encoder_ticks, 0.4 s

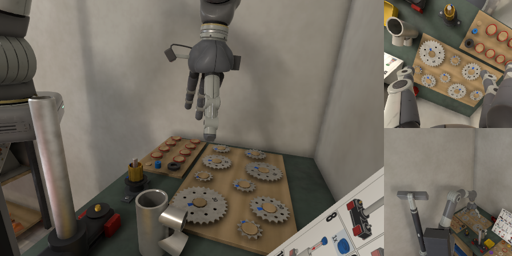R joints 41 21 13 104 -29 70 -111, 494 -269 187, -9 -2 -100, 36 93 -5, 152, tips 0 -93 176, 30 125 157, 0 90 178, -30 125 157. Torso joints 722. Camera 259 -678 320, 43 85 -31, 90 -44 4
2516,2289,2197,3230,1723,2839,780,152,0,-93,176,30,125,157,0,90,178,-30,125,157,722

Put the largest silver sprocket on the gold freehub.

2653,2320,2310,3244,1677,2801,692,152,0,-92,176,30,125,157,0,90,178,-30,125,157,722
